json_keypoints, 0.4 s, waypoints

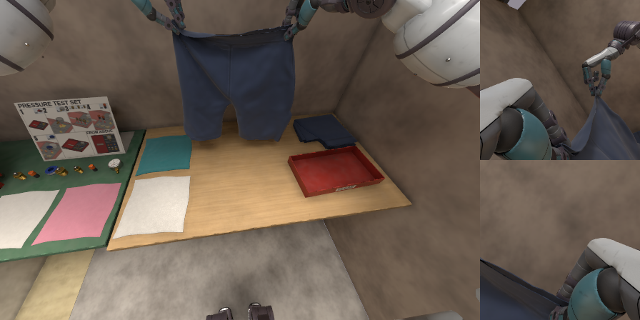R 771 -227 563, 53 24 -81, 79 21 58, 0, tips 21 46 154, 25 65 155, 9 56 79. L 775 99 586, 20 -55 -81, -28 76 -59, 0, tips 19 -45 154, 29 -62 155, 6 -61 155. Base. Camera 158 -9 695, 64 -7 -77, -12 -99 0
{"right": {"points": [707.1, -256.0, 660.9, 762.8, -229.6, 557.4, 778.6, -225.4, 568.9], "thumb": [21.2, 45.7, 153.8], "index": [24.9, 65.0, 155.2], "middle": [8.6, 55.8, 78.6]}, "left": {"points": [751.8, 165.1, 682.6, 772.7, 106.2, 579.7, 778.3, 91.0, 591.5], "thumb": [18.9, -44.9, 153.8], "index": [29.2, -61.6, 154.5], "middle": [6.4, -61.2, 154.7]}, "base": [0.0, 0.0, 0.000]}

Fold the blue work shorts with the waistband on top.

{"right": {"points": [709.8, -254.9, 675.4, 767.8, -238.7, 571.1, 783.6, -234.5, 582.6], "thumb": [25.1, 78.7, 139.9], "index": [31.6, 32.7, 139.7], "middle": [8.7, 54.9, 79.4]}, "left": {"points": [754.6, 164.4, 675.3, 775.6, 106.3, 572.0, 781.2, 91.0, 583.7], "thumb": [25.4, -78.5, 139.3], "index": [28.5, -40.4, 144.2], "middle": [6.9, -50.9, 149.0]}, "base": [-0.1, -0.1, 0.000]}
